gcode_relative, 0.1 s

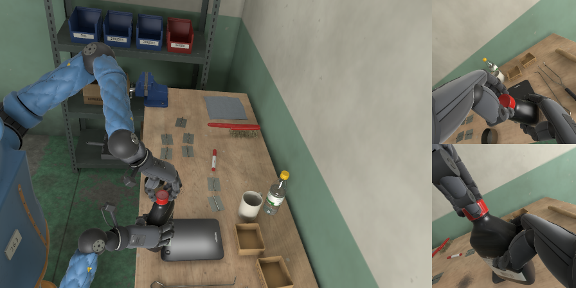R 486 68 183, 37 80 -47, 91 -42 1, 50, tips 17 13 124, 27 80 125, 6 80 125, -15 79 121. L 489 75 293, 0 -1 -100, -98 -19 1, 30, tips 19 -23 123, 26 -69 125, 6 -70 124, -14 -63 121. Camera 441 -541 1028, 21 74 -64, 98 -13 17

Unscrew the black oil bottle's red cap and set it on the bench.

T1 G91 G1 X-0.5 Y0.5 Z0.2 A0.1 B-0.2 C-3.3 S35.3
T2 G91 G1 X0.0 Y-0.4 Z0.3 A-0.2 B0.0 C7.8 S14.4
T2 M100 (thumb) -1.2 0.3 -0.1
